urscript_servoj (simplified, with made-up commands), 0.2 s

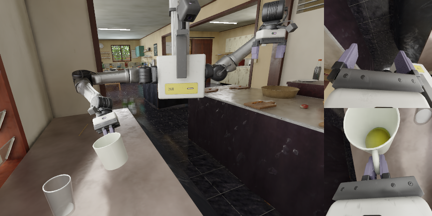R joints 93 73 -109 117 -118 30 47, 535 -318 146, 64 38 -67, 30 -92 -24, 12. L joints -1 127 25 116 133 -91 35, 353 358 444, 0 0 -100, 0 -100 0, 94. Torso joints 274. Base. Camera 1119 -77 445, -96 -5 -29, -4 100 -4
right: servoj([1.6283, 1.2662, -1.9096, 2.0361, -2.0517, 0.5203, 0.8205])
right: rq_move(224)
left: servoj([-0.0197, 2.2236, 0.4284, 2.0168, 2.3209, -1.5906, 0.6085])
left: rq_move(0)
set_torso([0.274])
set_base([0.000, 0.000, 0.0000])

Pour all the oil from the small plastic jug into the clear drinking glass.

right: servoj([1.6222, 1.1763, -1.8776, 1.9110, -1.9710, 0.5090, 0.9201])
right: rq_move(255)
left: servoj([-0.0206, 2.2221, 0.4274, 2.0186, 2.3193, -1.5880, 0.6092])
set_torso([0.275])
set_base([0.000, 0.000, 0.0004])
